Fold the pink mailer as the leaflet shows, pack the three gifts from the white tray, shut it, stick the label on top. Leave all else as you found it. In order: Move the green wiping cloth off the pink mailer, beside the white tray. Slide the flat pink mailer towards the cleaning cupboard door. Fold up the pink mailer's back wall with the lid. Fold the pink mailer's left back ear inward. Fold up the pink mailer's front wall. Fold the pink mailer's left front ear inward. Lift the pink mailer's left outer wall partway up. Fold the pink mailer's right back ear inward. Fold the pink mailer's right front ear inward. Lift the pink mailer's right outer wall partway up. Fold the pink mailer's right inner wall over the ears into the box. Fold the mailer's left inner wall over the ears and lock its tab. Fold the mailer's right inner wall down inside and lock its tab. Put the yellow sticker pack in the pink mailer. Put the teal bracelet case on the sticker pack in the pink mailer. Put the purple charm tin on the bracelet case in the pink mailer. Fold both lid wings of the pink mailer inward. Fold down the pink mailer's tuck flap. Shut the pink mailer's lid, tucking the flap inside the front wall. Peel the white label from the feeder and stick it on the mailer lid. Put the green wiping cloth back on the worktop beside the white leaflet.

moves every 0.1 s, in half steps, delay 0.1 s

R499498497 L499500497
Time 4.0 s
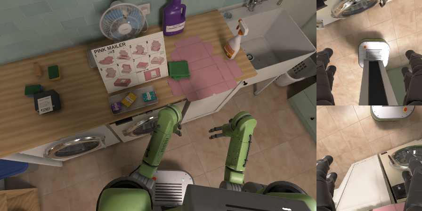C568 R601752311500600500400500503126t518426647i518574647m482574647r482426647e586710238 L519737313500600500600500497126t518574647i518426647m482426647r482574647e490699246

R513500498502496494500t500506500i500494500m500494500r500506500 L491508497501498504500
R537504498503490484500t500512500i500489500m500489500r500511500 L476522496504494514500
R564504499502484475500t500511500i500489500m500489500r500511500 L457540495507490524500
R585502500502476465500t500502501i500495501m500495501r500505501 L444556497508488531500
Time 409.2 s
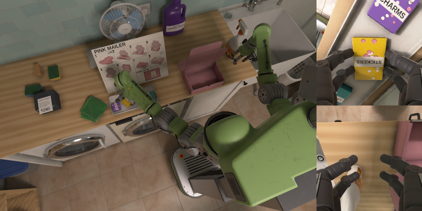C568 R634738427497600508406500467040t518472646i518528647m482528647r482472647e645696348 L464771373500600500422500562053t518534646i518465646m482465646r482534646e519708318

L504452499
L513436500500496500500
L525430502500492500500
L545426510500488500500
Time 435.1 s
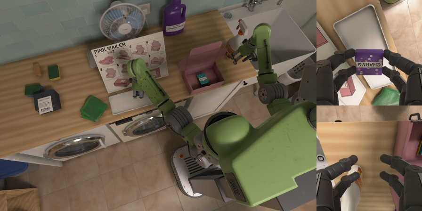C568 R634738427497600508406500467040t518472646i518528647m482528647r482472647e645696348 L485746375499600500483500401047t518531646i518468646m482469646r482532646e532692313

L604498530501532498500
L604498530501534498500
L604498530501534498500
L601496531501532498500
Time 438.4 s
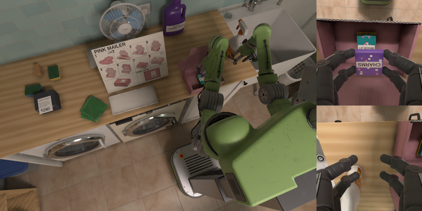C568 R634738427497600508406500467040t518472646i518528647m482528647r482472647e645696347 L583747409500600500406500466047t518531646i518468646m482469646r482532646e566688333

R499496497 L502560505
L498558499
L498546495
L499532496
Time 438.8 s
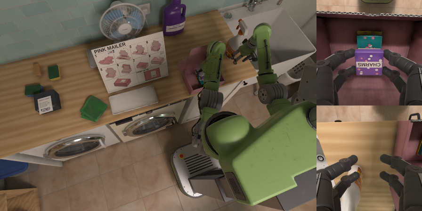C568 R634738427497600508406500467040t518472646i518528647m482528647r482472647e645696348 L584759411500600499406500467047t518531646i518468646m482469646r482532646e567691335

L499526496
L499520497t500491498i500513497m500512497r500488497
L499510497t500497499i500504499m500504499r500496499
L499502497t500501500i500499500m500499500r500501500
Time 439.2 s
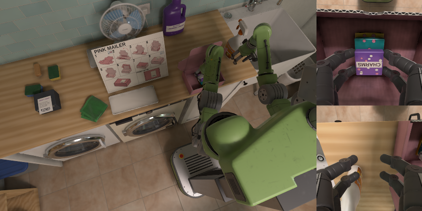C568 R634738427497600508406500467040t518472646i518528647m482528647r482472647e645696348 L584765410500600500406500467047t518531646i518468646m482469646r482532646e567694335

Lt500501500i500499500m500499500r500501500
Lt500502500i500499500m500498500r500502500
Lt500502500i500498500m500498500r500502500
Lt500506500i500495500m500495500r500505500
Lt500505500
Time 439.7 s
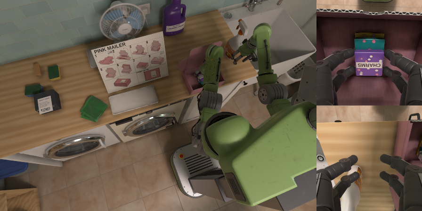C568 R634738427497600508406500467040t518472646i518528647m482528647r482472647e645696348 L584765410500600500406500467053t518534646i518465646m482466646r482535646e567694335

hold
hold
L499494497
L499478497
L499458497
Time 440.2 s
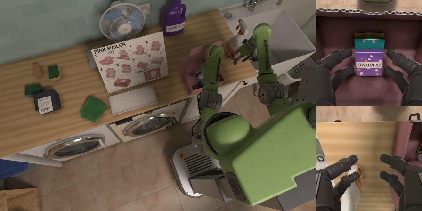C568 R634738427497600508406500467040t518472646i518528647m482528647r482472647e645696348 L584765410500600500406500467061t518538646i518462646m482462646r482538646e567694335

L499438496
L499428496
L499436497
L499454497
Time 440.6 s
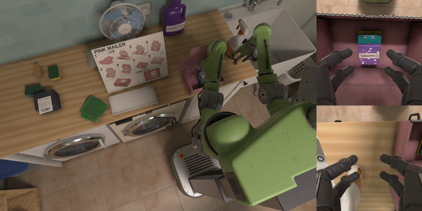C568 R634738427497600508406500467040t518472646i518528647m482528647r482472647e645696348 L584753410500600500406500467061t518538646i518461646m482462646r482538646e567689334

L499476497
hold
hold
hold
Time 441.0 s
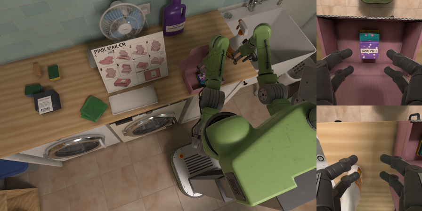C568 R634738427497600508406500467040t518472646i518528647m482528647r482472647e645696348 L584747410500600500406500466061t518538646i518461646m482462646r482538646e567686335

B497497500
B489488500
B478476499
B470467498
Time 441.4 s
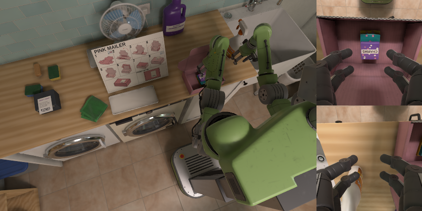C568 R635738426498600508406500467040t518472646i518528647m482528647r482472647e647696346 L585747410501600500406500467061t518538646i518461646m482462646r482538646e570686333

B467464498
B470467498
B477475499
B489487500
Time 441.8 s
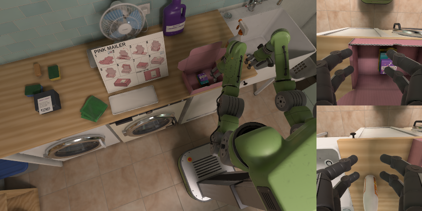C568 R657738417497600508406499467040t518472646i518528647m482528647r482472647e666696338 L607746401499600500406500467061t518538646i518461646m482462646r482538646e588686326

hold
hold
hold
hold
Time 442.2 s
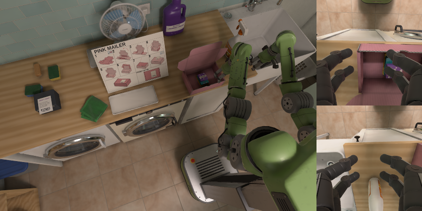C568 R659738416497600508406500467040t518472646i518528647m482528647r482472647e669696337 L609747400500600500406500467061t518538646i518461646m482462646r482538646e592686325

hold
hold
hold
hold
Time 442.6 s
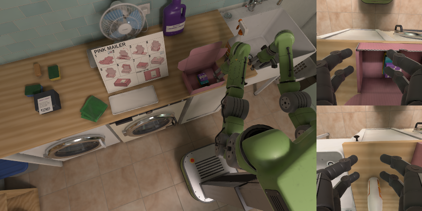C568 R660738416497600508406500467040t518472646i518528647m482528647r482472647e670696337 L610747400500600500406500467061t518538646i518461646m482462646r482538646e592686324

L489502502500500500500
Ri500499500m500499500r500501500 L492500499t500499500i500501500m500501500r500499500
R494498500501496503500t500504500i500495500m500495500r500505500 L484496490503504497500t500493500i500507500m500507500r500493500
R491494501501488509500 L467488480506512494500t500488500i500512500m500512500r500488500
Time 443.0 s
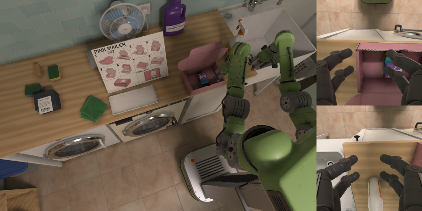C568 R659738417497600508406500467039t518472646i518528647m482528647r482472647e670696337 L609747400500600500406500467061t518538646i518461646m482462646r482538646e592686325

R483490507504480514500t500504500 L442484471510520491500t500488500i500512500m500512500r500488500
R472488513505476517500t500504499i500493498m500493498r500507498 L418480467513524488500t500499500i500502500m500502500r500498500
R466490518506474519500t500500501i500499500m500499500r500501500 L404480464514528486500t500490497i500515496m500514496r500485496
R464490519508472520500t500500501i500501500r500499500 L401480463515530486500t500497500i500503500m500502500r500497500
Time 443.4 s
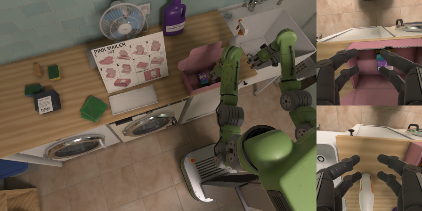C568 R656737419487599509411492455029t518477646i518522646m482522646r482478646e670696339 L598744396507600507402508480039t518527646i518472647m482473646r482527646e585691315

R464490519510470520500r500497501 L403482464517528487500t500496501i500503501m500503501r500497501
R468490518510470519500 L406480465517528487500t500493499i500511498m500510498r500490498
R471490517510472519500 L407478463519528490500t500501501i500499501m500498501r500501501
R468490518512474519500e502500511 L407478463519528490500t500502501i500498501m500498501r500502501e468516472
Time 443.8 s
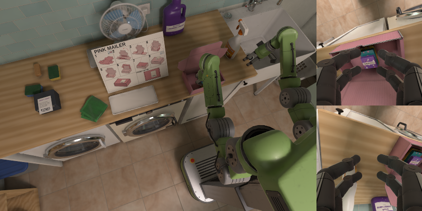C568 R647735424470595510425483435030t518477647i518523646m482522647r482477646e671696343 L577740389520596517402520504026t518521646i518479646m482479646r482521646e575695303

R466490518514474520500e502496507 L409480470520528490500t500504501e465516485
R466490518514474520500 L411482481522528491500
R467490520514474520500 L419484501522526493500i500499500
R467492520516474521500 L428484523524526493500
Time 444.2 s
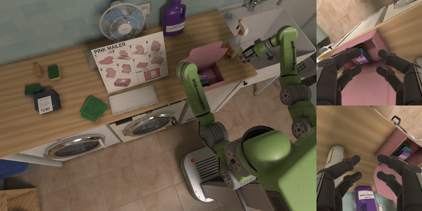C568 R640733428455589511443481420030t518477647i518523646m482522647r482477647e671696346 L557735383532591527407525528029t518523647i518478647m482478646r482522647e568697298

R467492520518476521500 L437484539524526493500
R468492518519476519500 L440486549525524494500
R468492518519476519500 L443484552527522495500
R468492518521478520500 L443484552529522495500
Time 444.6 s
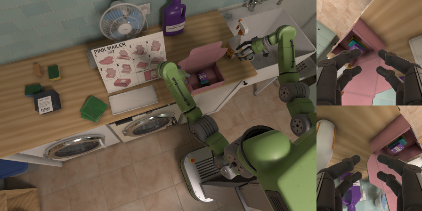C568 R632731433440579511462484409030t518477647i518523646m482522647r482477647e672697350 L543732391544583535416523550030t518523647i518477647m482477647r482522647e557696306

R470494519521480518500 L450486550529522497500
R471496522521480518500 L460488547529520497500
R474498519517484517500 L476492543529520497500
R483500513513490511500 L495498538530518498500
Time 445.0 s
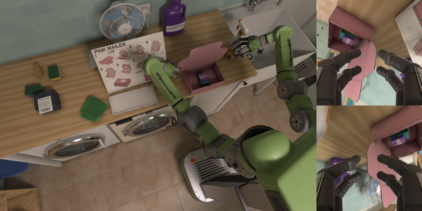C568 R624730438428568511480495402030t518477647i518523646m482522647r482477647e672699354 L532729403553573543427514567030t518523647i518477647m482477647r482522647e546692315

R492498506508494507500 L504500531526514499500
L506498519517510500500
L506498508511504500500
hold
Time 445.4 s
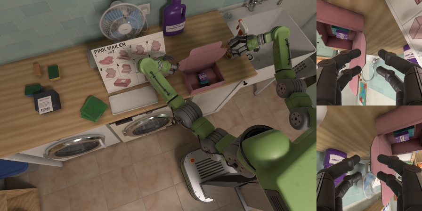C568 R622730441423563511485500401030t518477647i518523646m482522647r482477647e672699356 L531728410560564548436502577030t518523647i518477647m482477647r482522647e542692319

hold
R501500498
hold
hold
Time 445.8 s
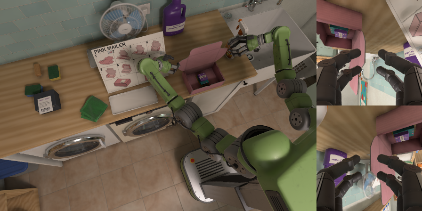C568 R622730440423563511485500401030t518477647i518523646m482522647r482477647e672699356 L531728411560563550436500577030t518523647i518477647m482477647r482522647e542693319

L503498499
R503498497 L507498498
R505498498
hold
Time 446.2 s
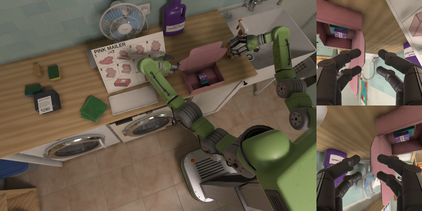C568 R622730440423563511485500401030t518477647i518523646m482522647r482477647e672699356 L532728411560563550436500577030t518523647i518477647m482477647r482522647e542693319

hold
hold
R486510497498502499500t500504499i500496500m500497500r500504500 L520512505498502499500t500498500i500501500m500501500r500499500
R472520496496504499500t500508497i500490497m500490497r500510497 L537524511496502499500t500492498i500512497m500511497r500488497
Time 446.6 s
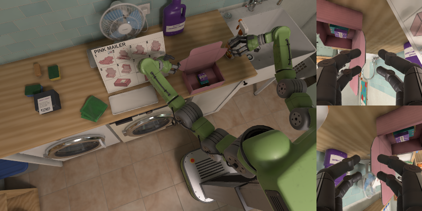C568 R622730441423563512485500401030t518477647i518523646m482522647r482477647e672699356 L532728411560563549436500577030t518523647i518477647m482477647r482522647e542693319

R467526497496504499500t500503500i500499500m500498500r500502500 L543530515496500499500t500498500i500503500m500502500r500498500
R470524496496502499500t500504499i500495498m500494498r500506498 L543530515t500494498i500509497m500509497r500492497
R473520493t500511496i500484494m500484494r500516494 L540526512t500501501i500497501m500498501r500503501
R480516491t500499500i500501501m500502501r500498501 L530522506500500500500
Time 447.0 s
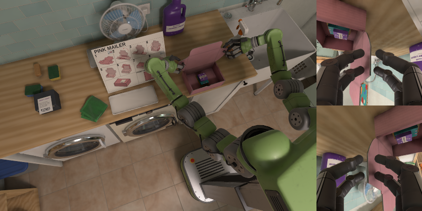C568 R615736440424564511483496402017t518483645i518516645m482516645r482484645e669701356 L541735415561564548437503577016t518517645i518485645m482485645r482515645e546696320

R488510492t500495502i500506503m500507503 L516512502m500496502
Rt500493503m500511504r500489504 L505502498
Rm500505502r500495502
Rt500502500i500498500m500497500r500502500 Lt500497500i500502500m500502500r500498500
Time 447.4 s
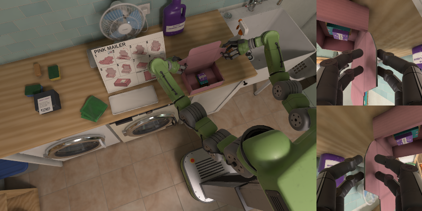C568 R612738439424564511483497402021t518481647i518518646m482520647r482481646e668702355 L544738416561564547437503577022t518519647i518481646m482481646r482519646e548698321

Rt500505500i500495500m500494499r500505500 Lt500495500i500505500m500505500r500496500
Rt500506500m500494499r500505500 Lt500495500
Rt500505500i500496500m500494500r500505500 Lt500495500i500505500m500505500r500496500
Rt500500499i500495500m500498500r500505500 Lt500495500i500505500m500505500r500496500
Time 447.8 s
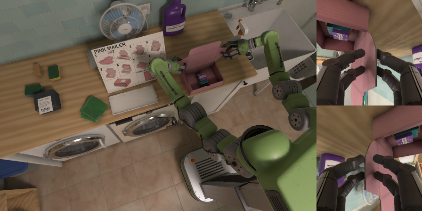C568 R612738439424564511483497402013t518485647i518514646m482516647r482485647e668702355 L544738416561564547437503577013t518514647i518485646m482485647r482515646e548698320

Rm500500499r500505500 Lt500495500i500505500m500505500r500496500
Ri500495500m500500499r500505500 Lt500501500i500505500m500501500r500496500
Ri500495500r500505500 Li500505500r500496500
Rt500499500i500495500r500505500 Li500505500m500500499r500496500
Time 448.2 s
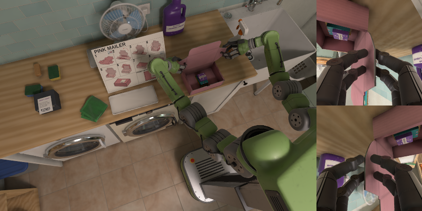C568 R612738439424564511483497402009t518484646i518509647m482515646r482491647e668702355 L544738416561563547437503577005t518512647i518491647m482487647r482511646e548698320

Ri500499500r500501499 Li500505500r500496500
Rt500512496i500485492m500483493r500516491 Lt500499500i500503500r500496500
Rt500523489i500471480m500468482r500530480 Lm500501500r500499500
Rt500529484i500464472m500460473r500537472 Lt500487494i500516491m500517492r500485492
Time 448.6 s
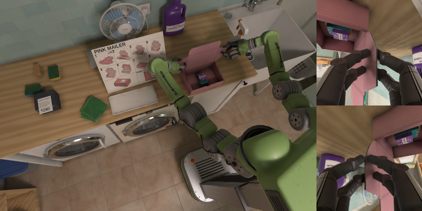C568 R612738439424564511483497402000t518487645i518502644m482513646r482497645e668702355 L544738416561564547437503577003t518513647i518495647m482487646r482507646e548698320

Ri500466474 Lt500476487i500531479m500532482r500471481
Rt500525486 Lt500470481i500539469m500540472r500463472
Ri500466473m500463475 Lt500472483i500537470m500538474r500465473
R503498497502504501500 L501496496499498502500r500465473
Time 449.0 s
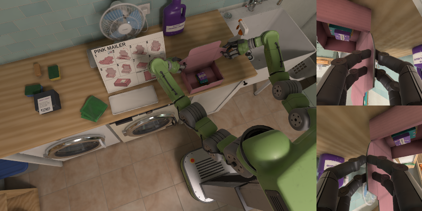C568 R612738439424565510483497401000t518489645i518502644m482511645r482498644e668702355 L545738416561563547437503577000t518510645i518497645m482491645r482504645e548698321

R503498491504510501500e500522481 L503496491501492503500i500537471m500536475e502498501
R504498482504516501500e502518484 L505498485504482501500e522526467
R504498472506524502500e502538439 L512500477506472502500e515528476
R504498463510530501500e501532456 L516498472506466502500e546550436
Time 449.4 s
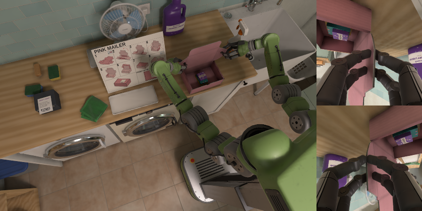C568 R612738438425564518476498403000t518489645i518502644m482511645r482498644e668705351 L545738414556564553430501571000t518510645i518497645m482491645r482504644e551700317

R501500462509534503500e500542415 L519498471508462503500e528540461
R496502465509536505500e500526451 L521500476508464503500e553546434
R492502469507534505500e499530423 L524502481508462501500e530526464
R488504474509534503500e499518460 L524504485506462500500e549532439
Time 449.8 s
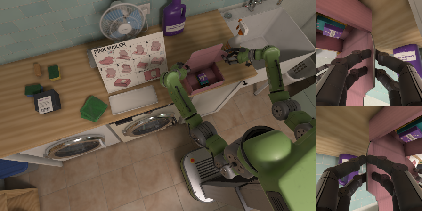C568 R613738431431561539452502412000t518489645i518502644m482510645r482497644e669713334 L548738409538562569414497550000t518510645i518498645m482492644r482504644e562710302

R486504478507534505500e502520433 L525504490506462500500
R486504480506534506500 L527504490507464498500
R486502480509534505500t500523486m500467477 L526504492509464499500
R486502480509532505500 L526504492508464501500m500534477
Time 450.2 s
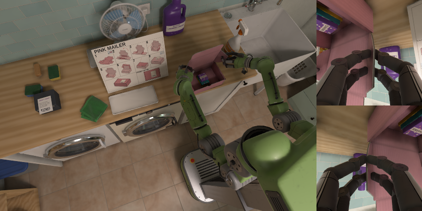C568 R612739428443557558431504428000t518490644i518502644m482508644r482495645e669717319 L551738407517558580403496524000t518510645i518498645m482493644r482505645e571716289

R484504479508532507500 L525504494509464499500
R483506483508532507500 L525506496509466499500
R482506485508532507500 L525508496509466499500
R482506485508532507500 L524508498510466497500
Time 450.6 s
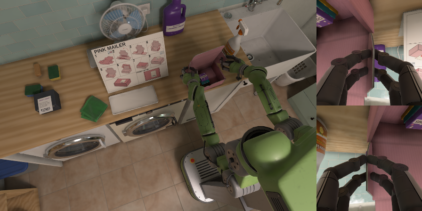C568 R610740425457552574414503448000t519490644i518502644m482507644r482495645e670719310 L554739405495553585400496496000t518510645i518497645m482493644r482506645e578718280

R484506484510530508500 L524508498511466498500
R485508482514526509500 L525508496513468498500
R490512480521518512500 L522514491521474501500
R497518478530510511500t500522487i500466474m500469479r500539471 L519520488530482506500
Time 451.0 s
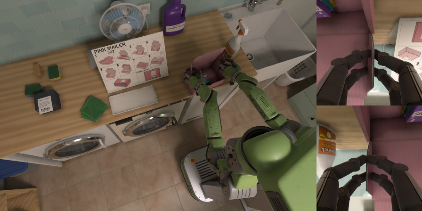C568 R608741422472543586405500469000t519490644i518502644m482506644r482494645e672721307 L558740404474545586404500471000t518510645i518497645m482493644r482506645e580719275

R501522479535504510500 L516524484535492510500
R501524479535500510500 L513528481536498513500
R500524481533498509500 L512530483534500512500r500462471
R499526485531498509500 L511532487530502511500
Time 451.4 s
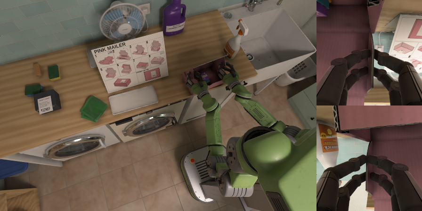C568 R610745418473520594404498472000t519490644i518503644m482506644r482494646e676726301 L560744401466520592407502464000t518509645i518497645m482493645r482506645e580725267

R496522488526498505500 L507530487524502511500r500463472
R495514490520498503500t499522487i500465473m500470479r500539470 L507524492518502509500
L505516498511502506500
R494502498 L504510499
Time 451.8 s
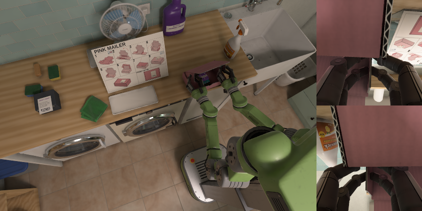C568 R610749416471503596404497471000t519490644i518502644m482506644r482494646e678731299 L561747399465502594406503465000t519508645i518496645m482494644r482506645e580731264

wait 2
Lt500480488i500532478m500526483r500468479
Lt500492497i500514494m500511495r500486494
Ri500465472r500540469 Lt500501500i500500501m500499500r500500501
Lt500501500i500499500m500499500r500501500
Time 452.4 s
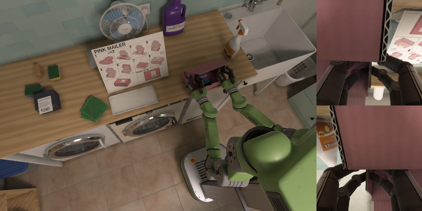C568 R610749416471502596404497471000t518490644i518502644m482506644r482494646e678732299 L561747399466501594406503466000t519509645i518496646m482494645r482507645e580732264

Lt500501499i500498499m500498500r500500499
Lt500501499i500498499m500497500r500500499
Lt500504499i500494500m500494500r500503499
Lt500506501i500490501m500493501r500505500
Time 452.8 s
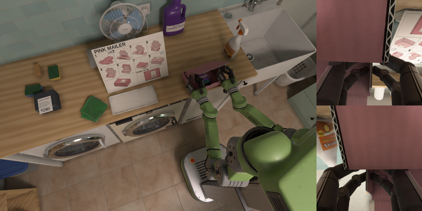C568 R610748416471502596404497471000t518490644i518502644m482506644r482494645e678732299 L561748399466501594406502466003t519512645i518494646m482492645r482512646e580732264

R496502499501500498500 Lt500506501m500494502r500505500
Rt500522488i501466474m501470480 Lm500495501r500504500
L501498496t500503501i500495500m500495501r500504500
L507498479500498500500t500501500i500495500m500495500
